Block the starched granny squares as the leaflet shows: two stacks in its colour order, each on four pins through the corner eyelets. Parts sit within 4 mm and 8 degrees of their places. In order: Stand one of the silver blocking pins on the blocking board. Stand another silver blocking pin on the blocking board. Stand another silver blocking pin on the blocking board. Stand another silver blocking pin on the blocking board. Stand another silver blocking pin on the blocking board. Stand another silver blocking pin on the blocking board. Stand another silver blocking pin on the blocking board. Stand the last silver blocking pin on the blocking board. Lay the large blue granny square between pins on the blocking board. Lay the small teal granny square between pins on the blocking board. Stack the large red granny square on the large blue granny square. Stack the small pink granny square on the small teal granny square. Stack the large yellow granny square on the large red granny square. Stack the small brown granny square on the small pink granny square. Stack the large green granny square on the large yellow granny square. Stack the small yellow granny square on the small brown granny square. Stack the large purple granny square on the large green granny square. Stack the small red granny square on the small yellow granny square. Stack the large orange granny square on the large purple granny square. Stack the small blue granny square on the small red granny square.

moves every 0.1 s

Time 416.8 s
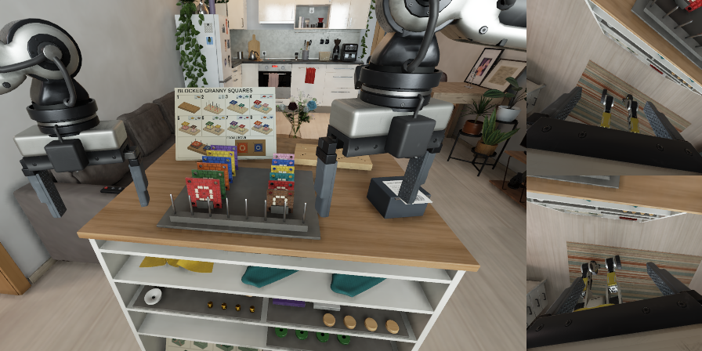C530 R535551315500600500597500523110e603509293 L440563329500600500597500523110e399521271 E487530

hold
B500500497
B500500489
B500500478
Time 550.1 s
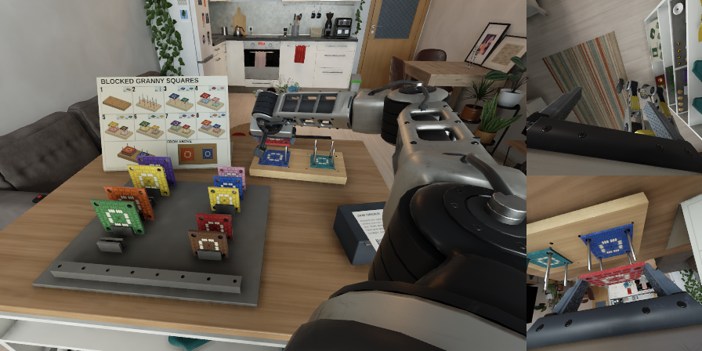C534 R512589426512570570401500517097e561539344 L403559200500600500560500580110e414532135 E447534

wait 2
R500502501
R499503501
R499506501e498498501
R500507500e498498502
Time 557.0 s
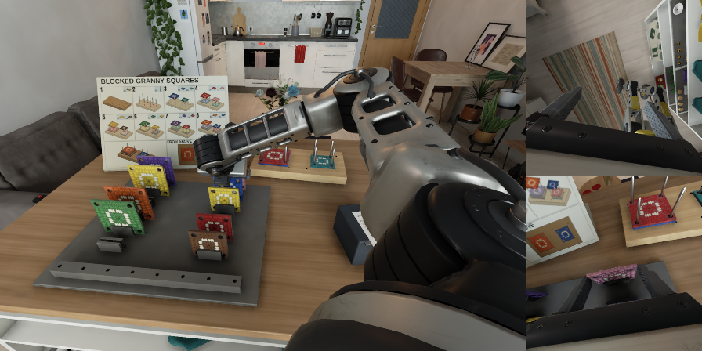C534 R480601396506571570600500491083e543534349 L403558200500600500560500580110e414532135 E447534

R500500500500500500460
R500500500500500499490
R500500500500500499490
R500500500500500500490
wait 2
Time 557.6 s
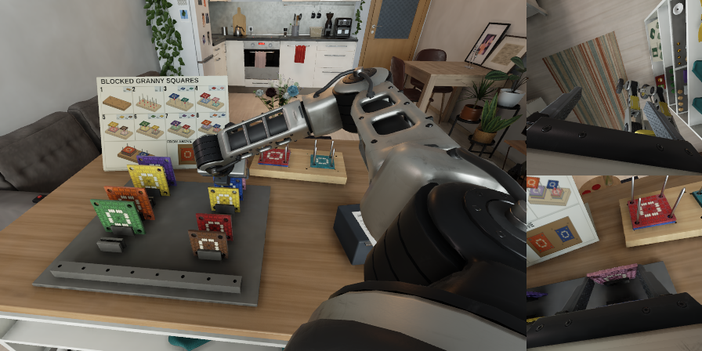C534 R480601396506571570600500491075e543534349 L403558200500600500560500580110e414532135 E447534

hold
hold
R500492500
R500483500
R500470499500501501500
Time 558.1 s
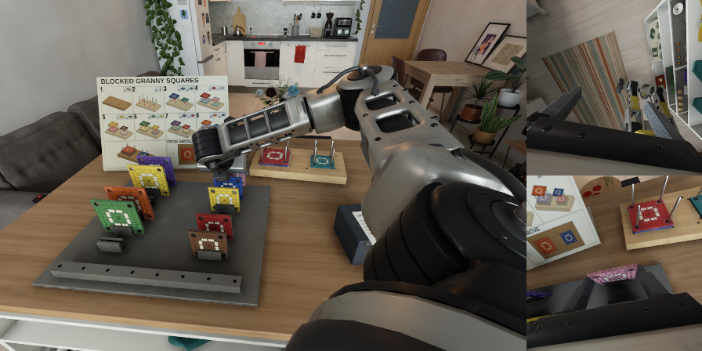C534 R480598396506571570600500491075e544533349 L403558200500600500560500580110e414532135 E447534

R502460501500504503500e510486497
R510459504501514513500
R520464508502525523500
R530476512503532530500
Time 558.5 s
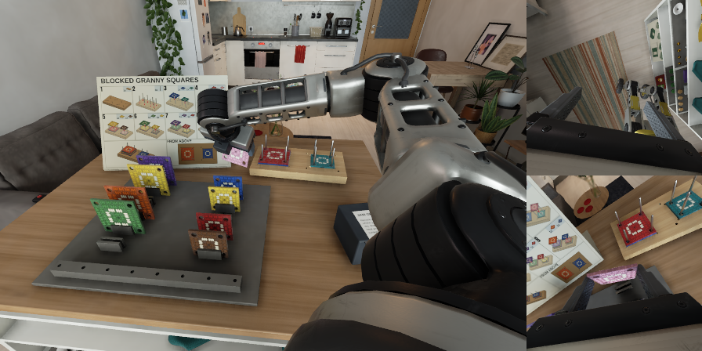C534 R486579398507571570591525466075e551530347 L403558200500600500560500580110e414532135 E447534

R535487514504535534500
R537495514504536535500
R537499514504536534500
R537500515505536534500
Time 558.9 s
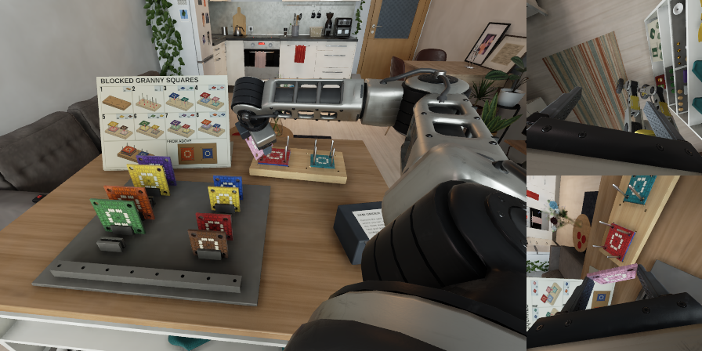C534 R503577404508571570537563432075e565535343 L403558200500600500560500580110e414532135 E447534

R537500515505537534500
R538500514504536535500
R537500514505536535500
R537500515505536535500
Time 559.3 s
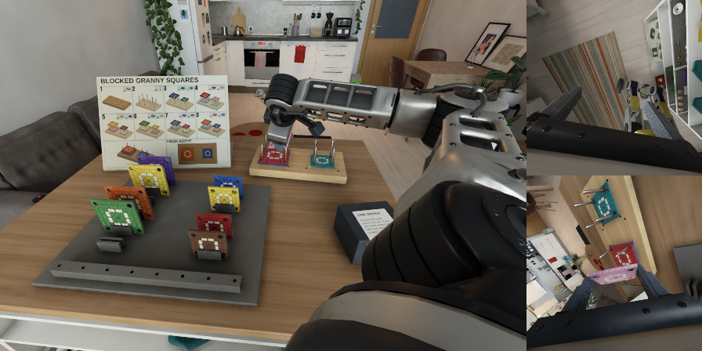C534 R519577411509571570462567437075e575539337 L403558200500600500560500580110e414532135 E447534

R537500515505536534500
R538500514505537534500
R538500514505537535500
R537502515506536535500e513511487
